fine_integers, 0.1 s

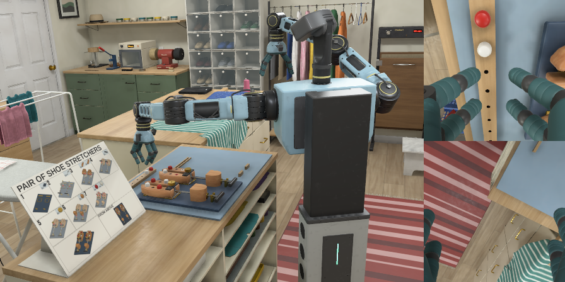R 465 59 1296, 1 1 -100, 0 100 1, 112, tips 19 -66 131, 19 66 131, -19 66 131, -19 -66 131. L 337 665 972, -12 5 -99, -50 -87 2, 26, tips 18 21 131, 19 -21 131, -19 -21 131, -19 21 131. Base. Camera -1408 498 1605, 95 -7 -31, -9 -99 -5
46524,5872,129602,1,31270,150,11170,1860,-6588,13114,1857,6573,13120,-1857,6572,13120,-1857,-6573,13120,33686,66459,97231,-30116,8004,2079,2622,1841,2135,13141,1857,-2107,13097,-1857,-2112,13109,-1857,2066,13089,0,0,0

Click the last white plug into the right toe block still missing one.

46425,5817,129623,-2,31278,160,11170,1860,-6583,13117,1857,6567,13123,-1857,6567,13123,-1857,-6567,13123,34693,67374,95353,-30050,7534,2086,2624,1841,2140,13138,1857,-2114,13092,-1857,-2149,13093,-1857,2077,13084,-19,-19,-3
